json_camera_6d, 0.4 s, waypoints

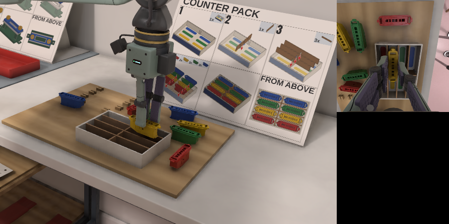R -45 6 740, -10 90 43, -50 33 -80, 19. Camera 1236, 10 -90 -43
{"arm": {"position": [-0.045, 0.006, 0.740], "rotation": [0.859, 0.293, -0.421, -0.504, 0.329, -0.799], "gripper": 0.019}}

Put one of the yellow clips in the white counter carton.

{"arm": {"position": [-0.047, 0.024, 0.749], "rotation": [0.854, 0.296, -0.428, -0.511, 0.326, -0.795], "gripper": 0.000}}
